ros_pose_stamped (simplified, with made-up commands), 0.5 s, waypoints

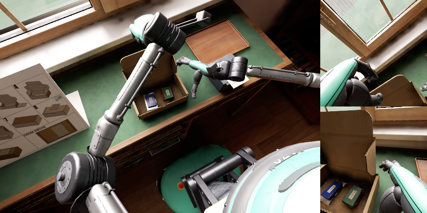R 462 -38 847, 3 64 -77, 100 -5 -1, 96, tips 15 -36 106, 22 129 107, 4 130 108, -13 131 105, -31 125 84. L 534 43 1042, 18 0 -98, -98 5 -18, 30, tips 15 -24 125, 23 -69 125, 7 -70 125, -10 -40 66, -22 -39 59. Base. Camera 176 174 1476, 34 -12 -93, -45 -89 -5
right_pose: {position: {x: 0.4618, y: -0.0382, z: 0.8466}, orientation: {x: -0.682, y: -0.648, z: -0.243, w: 0.236}}
right_gripper: {position: 0.0960}
right_thumb: {thumb_x: 0.0152, thumb_y: -0.0361, thumb_z: 0.1064}
right_index: {index_x: 0.0215, index_y: 0.1293, index_z: 0.1072}
right_middle: {middle_x: 0.0041, middle_y: 0.1304, middle_z: 0.1083}
right_ring: {ring_x: -0.0129, ring_y: 0.1307, ring_z: 0.1046}
right_little: {little_x: -0.0306, little_y: 0.1249, little_z: 0.0835}
left_pose: {position: {x: 0.5344, y: 0.0435, z: 1.0425}, orientation: {x: -0.685, y: 0.723, z: -0.063, w: 0.063}}
left_gripper: {position: 0.0303}
left_thumb: {thumb_x: 0.0154, thumb_y: -0.0240, thumb_z: 0.1246}
left_index: {index_x: 0.0234, index_y: -0.0689, index_z: 0.1253}
left_middle: {middle_x: 0.0065, middle_y: -0.0697, middle_z: 0.1248}
left_ring: {ring_x: -0.0099, ring_y: -0.0404, ring_z: 0.0659}
left_little: {little_x: -0.0217, little_y: -0.0388, little_z: 0.0594}
base: {forward: 0.0000, left: 0.0000, turn_left: 0.000}

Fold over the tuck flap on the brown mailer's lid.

right_pose: {position: {x: 0.4631, y: -0.0132, z: 0.8169}, orientation: {x: -0.683, y: -0.647, z: -0.245, w: 0.234}}
right_thumb: {thumb_x: 0.0151, thumb_y: -0.0360, thumb_z: 0.1066}
right_index: {index_x: 0.0215, index_y: 0.1294, index_z: 0.1071}
right_middle: {middle_x: 0.0040, middle_y: 0.1299, middle_z: 0.1081}
right_ring: {ring_x: -0.0129, ring_y: 0.1309, ring_z: 0.1045}
right_little: {little_x: -0.0305, little_y: 0.1254, little_z: 0.0831}
left_pose: {position: {x: 0.5341, y: 0.0431, z: 1.0428}, orientation: {x: -0.685, y: 0.723, z: -0.063, w: 0.063}}
left_gripper: {position: 0.0306}
left_thumb: {thumb_x: 0.0153, thumb_y: -0.0232, thumb_z: 0.1245}
left_index: {index_x: 0.0234, index_y: -0.0695, index_z: 0.1259}
left_ring: {ring_x: -0.0099, ring_y: -0.0404, ring_z: 0.0660}
left_little: {little_x: -0.0215, little_y: -0.0388, little_z: 0.0595}
base: {forward: 0.0000, left: -0.0001, turn_left: 0.000}
